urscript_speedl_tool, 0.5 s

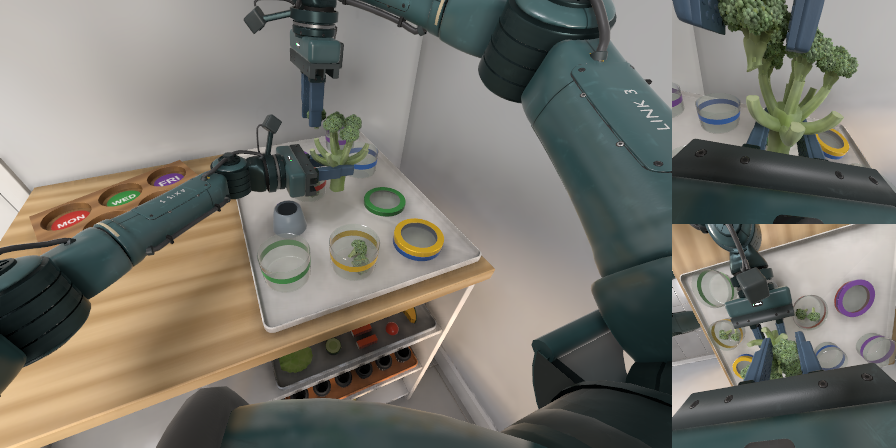R -44 207 502, -9 100 -5, -36 1 93, 32. L 14 299 489, 93 10 37, 37 0 -93, 33. Base. Head -21 43. Camera 1264, 0 69 73, 100 0 0

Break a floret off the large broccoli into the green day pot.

speedl(in_tool([0.065, -0.077, -0.108, -0.09, 0.17, 0.56]), a=5) # right
rq_move(207) # right
speedl(in_tool([0.000, 0.000, 0.000, 0.00, 0.00, 0.00]), a=5) # left
rq_move(210) # left
set_base([0.000, 0.000, 0.000])
set_head([0.00, 0.00])
